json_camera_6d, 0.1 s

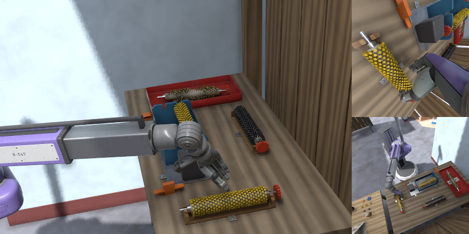R 144 210 1516, 64 76 9, -10 -3 99, 65, tips 15 8 122, 21 87 123, 4 87 123, -12 88 119, -27 88 104. Base. Camera 1042, -8 -86 -50
{"arm": {"position": [0.144, 0.210, 1.516], "rotation": [-0.758, 0.650, -0.054, -0.097, -0.031, 0.995], "gripper": 0.065, "thumb": [0.015, 0.008, 0.122], "index": [0.021, 0.087, 0.123], "middle": [0.004, 0.087, 0.123], "ring": [-0.012, 0.088, 0.119], "little": [-0.027, 0.088, 0.104]}, "base": [0.000, 0.000, 0.000]}

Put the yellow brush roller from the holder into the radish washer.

{"arm": {"position": [0.146, 0.216, 1.516], "rotation": [-0.752, 0.656, -0.066, -0.113, -0.029, 0.993], "gripper": 0.065, "thumb": [0.015, 0.008, 0.122], "index": [0.021, 0.087, 0.123], "middle": [0.004, 0.087, 0.123], "ring": [-0.012, 0.088, 0.119], "little": [-0.027, 0.089, 0.105]}, "base": [0.000, 0.000, 0.000]}
